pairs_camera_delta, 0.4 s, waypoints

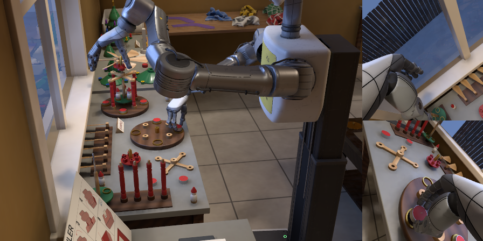R -14 21 2019, 1 89 47, -67 35 -65, 31, tips 15 28 134, 26 75 135, 7 75 136, -11 46 61. L -242 -192 1505, 2 89 46, 100 -3 2, 104, tips 9 10 133, 25 -112 135, 6 -113 135, -11 -113 131. Base. Camera 1015, -2 -89 -47

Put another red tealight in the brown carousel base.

R: position x=+0 y=+1 z=+0 rotation rx=-0.1 ry=+0.0 rz=+0.2 grip=-14 thumb thumb_x=+1 thumb_y=+12 thumb_z=-2 index index_x=-1 index_y=-6 index_z=-1 middle middle_x=+0 middle_y=-6 middle_z=-2 ring ring_x=+0 ring_y=+0 ring_z=+0 | L: position x=+0 y=+0 z=+0 rotation rx=+0.1 ry=+0.0 rz=+0.1
